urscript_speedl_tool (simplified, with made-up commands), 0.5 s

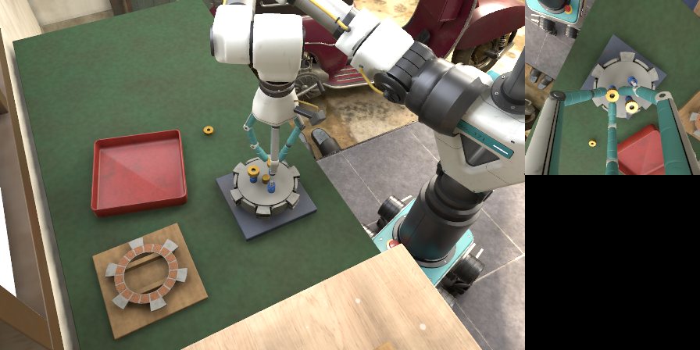R 32 680 533, 0 100 0, -87 0 -50, 22, tips 0 -18 199, 16 8 200, -15 8 199. Camera 787, 1 81 59, 100 -2 0

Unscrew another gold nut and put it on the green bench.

speedl(in_tool([0.000, 0.000, -0.007, 0.00, -0.01, 2.25]), a=5)
rq_move(208)
set_thumb([0.000, -0.012, 0.001])
set_index([0.012, 0.007, 0.000])
set_middle([-0.008, 0.005, 0.000])
